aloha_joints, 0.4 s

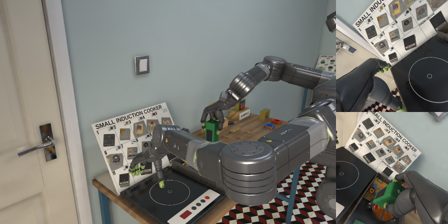R joints 105 -8 -92 92 64 -88 98, 412 175 235, 0 3 -100, 100 8 0, 36, tips 14 20 124, 24 71 125, 6 72 126, -10 43 56, -22 42 51. L joints 54 87 -60 104 72 -47 24, 453 471 134, 0 0 -100, -100 -1 0, 96, tips 15 12 123, 21 -106 124, 4 -106 125, -13 -107 122, -28 -104 102. Torso joints 285. Base. Camera -135 940 627, 69 -65 -32, -69 -72 -2
[0.940, 1.526, -1.041, 1.824, 1.255, -0.823, 0.414, 1.00, 0.015, 0.012, 0.123, 0.021, -0.106, 0.124, 0.004, -0.106, 0.125, -0.013, -0.107, 0.122, -0.028, -0.104, 0.102, 1.826, -0.138, -1.614, 1.611, 1.124, -1.535, 1.704, 0.37, 0.014, 0.020, 0.124, 0.024, 0.071, 0.125, 0.006, 0.072, 0.126, -0.010, 0.043, 0.056, -0.022, 0.042, 0.051, 0.285, 0.000, 0.000, 0.000]

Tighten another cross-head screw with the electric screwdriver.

[0.939, 1.526, -1.041, 1.824, 1.255, -0.823, 0.414, 1.00, 0.015, 0.012, 0.123, 0.021, -0.106, 0.124, 0.004, -0.106, 0.125, -0.013, -0.107, 0.122, -0.028, -0.104, 0.102, 1.831, -0.136, -1.607, 1.609, 1.130, -1.539, 1.696, 0.22, 0.018, 0.055, 0.113, 0.022, 0.052, 0.120, 0.005, 0.054, 0.119, -0.010, 0.043, 0.056, -0.022, 0.042, 0.051, 0.285, 0.000, 0.000, 0.000]
